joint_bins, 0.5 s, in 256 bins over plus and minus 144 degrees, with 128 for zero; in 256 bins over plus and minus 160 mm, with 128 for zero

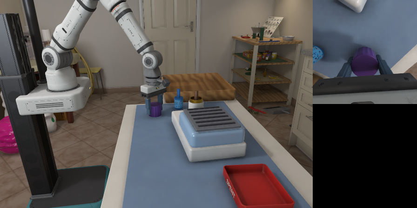R joints 30 38 108 1 34 -156, 506 -254 35, 0 1 -100, -81 -58 -1, 57. Torso joints 484. Base. Camera 417 -1227 444, 9 93 -37, 99 -12 -4

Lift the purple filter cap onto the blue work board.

128 128 128 128 128 128 171 128 128 128 128
